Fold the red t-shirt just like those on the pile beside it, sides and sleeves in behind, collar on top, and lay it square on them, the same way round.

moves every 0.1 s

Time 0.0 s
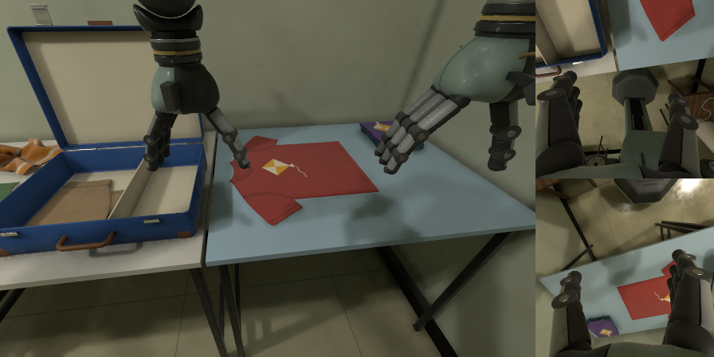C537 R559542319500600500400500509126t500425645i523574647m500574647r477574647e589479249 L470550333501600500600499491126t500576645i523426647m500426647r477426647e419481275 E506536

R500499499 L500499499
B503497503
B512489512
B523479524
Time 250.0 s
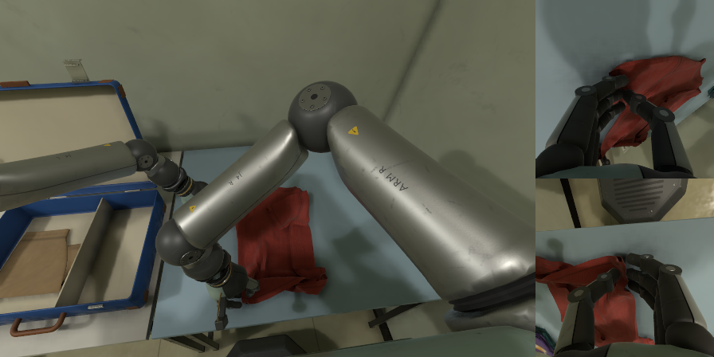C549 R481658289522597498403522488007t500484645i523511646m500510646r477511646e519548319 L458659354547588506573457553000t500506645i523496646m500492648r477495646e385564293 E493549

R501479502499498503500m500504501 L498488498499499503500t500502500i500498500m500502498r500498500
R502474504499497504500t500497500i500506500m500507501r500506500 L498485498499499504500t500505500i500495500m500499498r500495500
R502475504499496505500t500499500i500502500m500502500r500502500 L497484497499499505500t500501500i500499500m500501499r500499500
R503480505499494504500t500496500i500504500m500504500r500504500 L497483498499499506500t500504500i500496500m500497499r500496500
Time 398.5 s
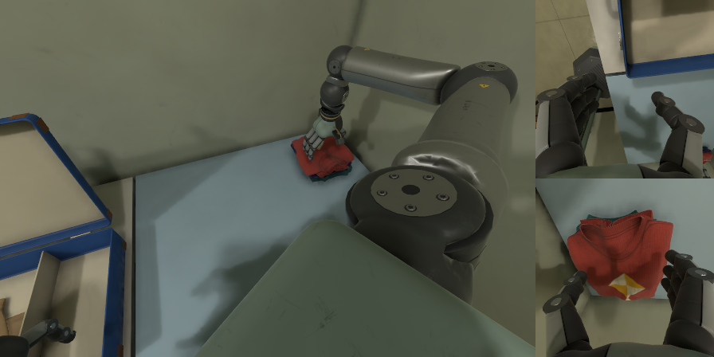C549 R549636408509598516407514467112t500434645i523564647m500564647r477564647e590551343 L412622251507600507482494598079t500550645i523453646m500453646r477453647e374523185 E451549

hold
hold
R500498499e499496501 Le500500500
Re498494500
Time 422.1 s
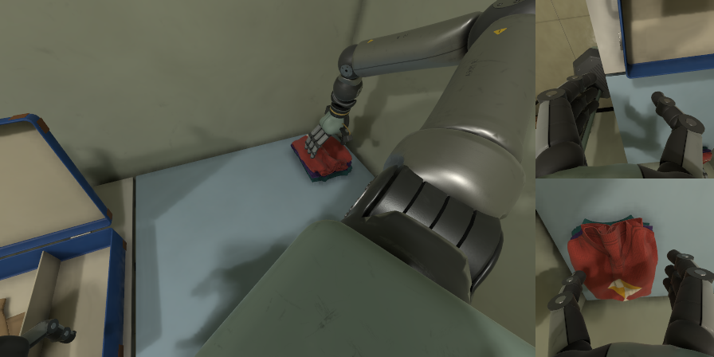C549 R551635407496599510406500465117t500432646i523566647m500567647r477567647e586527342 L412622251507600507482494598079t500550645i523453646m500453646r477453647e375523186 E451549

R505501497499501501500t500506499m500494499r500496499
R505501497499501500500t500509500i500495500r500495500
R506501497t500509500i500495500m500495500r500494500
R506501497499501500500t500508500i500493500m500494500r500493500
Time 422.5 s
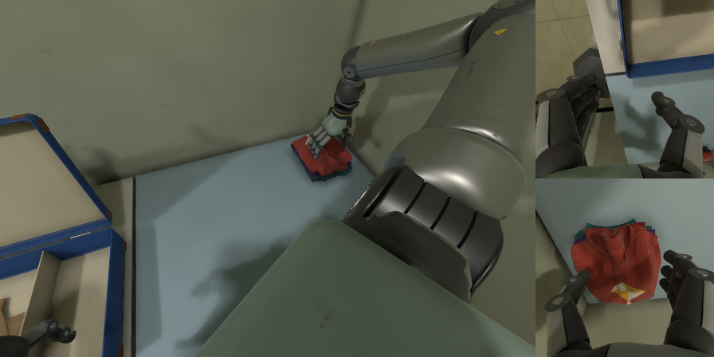C549 R553636406496600509406499467103t500440645i523561647m500560646r477561646e587527341 L412622251507600507482494598079t500550645i523453646m500453646r477453647e375523186 E451549

R506501497499502500500t500507500i500491500
R506501496t500506499i500494500m500494500r500494500
R506501496499501500500t500506499i500495500m500495500r500494500
R506501497499501500500t500506499i500494500m500493500r500493500
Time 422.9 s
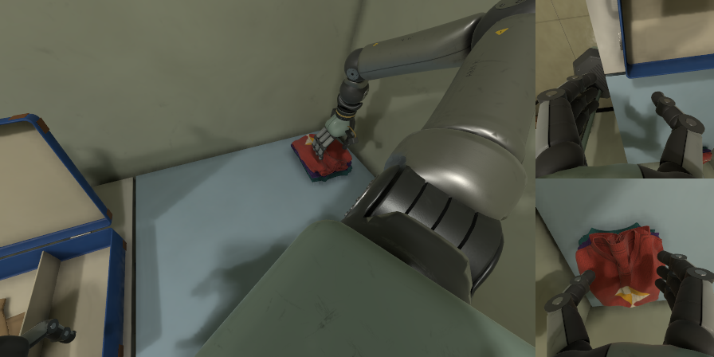C549 R556637405496600507405498469089t500447645i523553647m500554646r477553646e587527341 L412622251507600507482494598079t500550645i523453646m500453646r477453647e375523186 E451549

R505502497499501500500t500506500r500494500
R505501497t500506500i500494500m500494500r500494500
R505501497500501500500t500507500i500495500m500495500r500494500
R504500497500501500500t500507500i500495500m500493500r500494500
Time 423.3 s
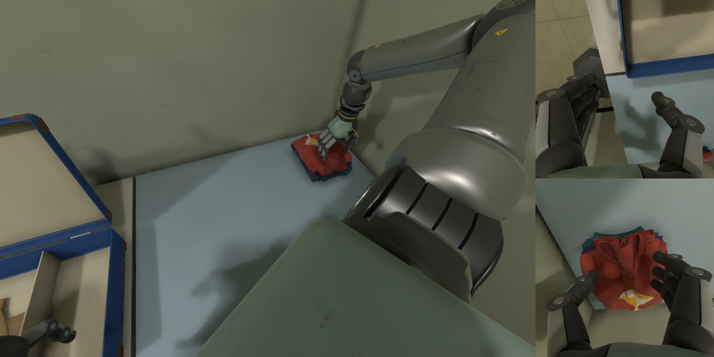C549 R558638404496600506405498470076t500453645i523547646m500547646r477546646e588527340 L412622251507600507482494598079t500550645i523453646m500453646r477453647e375523186 E451549

R504500498499501500500t500507500i500495500r500494500
R503500498i500495500m500495500r500495500
R502503498t500501500i500495500m500495500r500495500
R501505498t500502500i500496500
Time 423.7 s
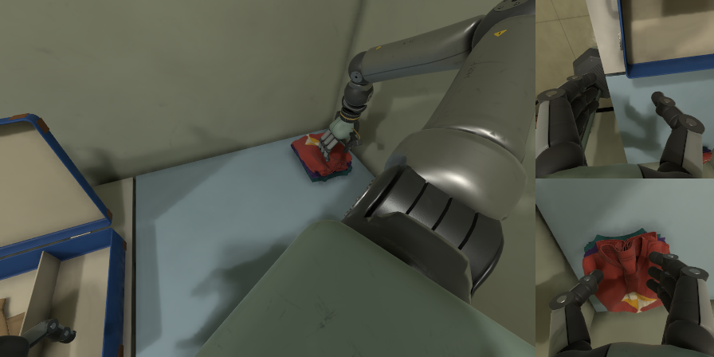C549 R559639404496600505404498471064t500459645i523541646m500541646r477540646e588527341 L412622251507600507482494598079t500550645i523453646m500453646r477453647e375523186 E451549

R500507498499500500500t500505500i500498500
R500507498t500501500i500499500
R500508499499500500500t500503500i500498500m500498500r500498500
R500509499499500499500t500499500i500499500m500499500r500500501
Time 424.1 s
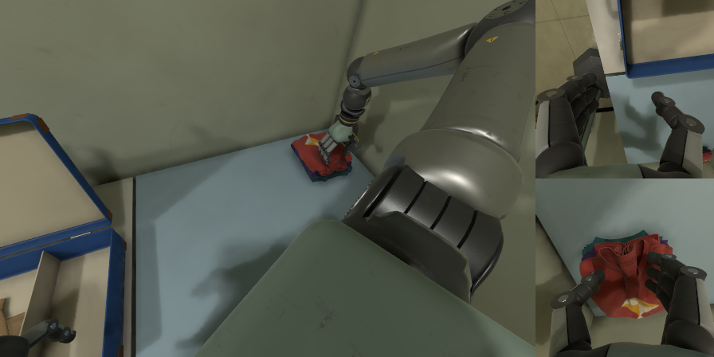C549 R559643404496600503404497471060t500461645i523539646m500539646r477538646e587530342 L412622251507600507482494598079t500550645i523453646m500453646r477453647e375523186 E451549

R500509498499500499500
R501509499r500501500
R501509499499500500500
R500509498
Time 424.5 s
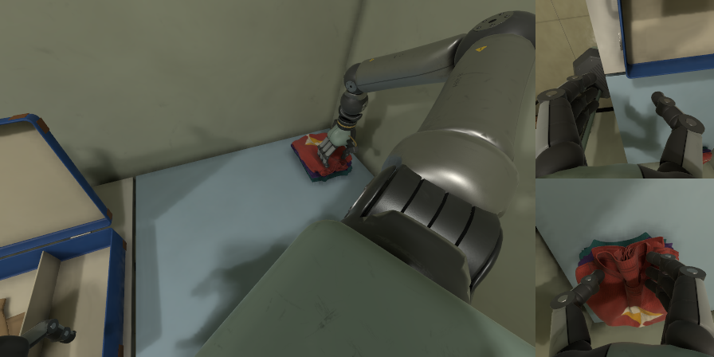C549 R559648404497600501404497471059t500461645i523538647m500538646r477538647e587535344 L412622251507600507482494598079t500550645i523453646m500453646r477453647e375523186 E451549

R500508499499500499500
R500507499499500499500
R500507498
R500505499499500500500t500498500i500501500m500502500r500501500
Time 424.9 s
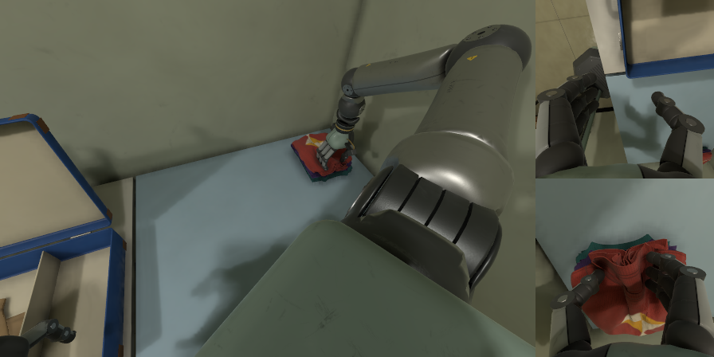C549 R559651404498600500404498471060t500461645i523538646m500538646r477538646e586539345 L412622251507600507482494598079t500550645i523453646m500453646r477453647e375523185 E451549

R500503499i500502500r500502500
hold
Rt500496500i500504500m500504500r500504500
R501501498t500497500m500503500r500503500
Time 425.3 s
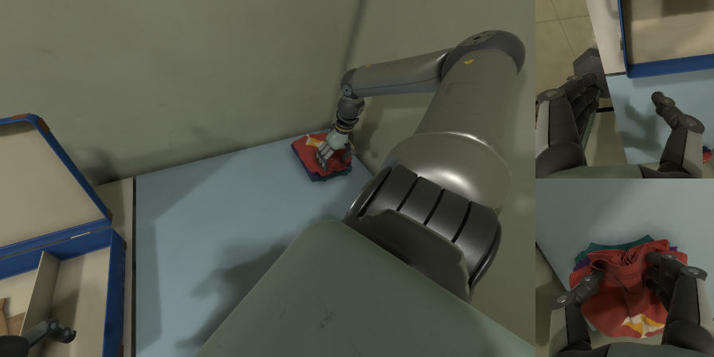C549 R559652404497600499404497471063t500459645i523539646m500540646r477540646e586541346 L412622251507600507482494598079t500550645i523453646m500453646r477453647e375523186 E451549

R501501498501499499500t500495500i500507500m500506500r500506500
Rt500499500i500504501m500503501r500504501
Rt500496500i500508501m500507501r500507501
Rt500499500i500506501m500504500r500505501
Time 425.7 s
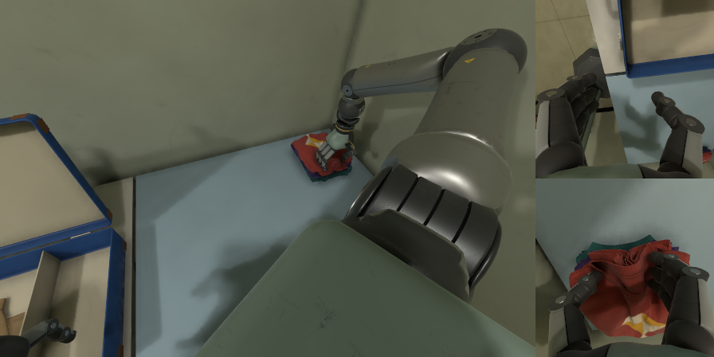C549 R560652404498600500405498470071t500456645i523543646m500545647r477543647e586540346 L412622251507600507482494598079t500550645i523453646m500453646r477453647e374523186 E451549

Rt500495500i500509501m500507500r500509500
R500501498t500498500i500507500m500504499r500506500
R500501498500499499500t500495500i500510500m500506500r500510500
Rt500498500m500499500r500507500
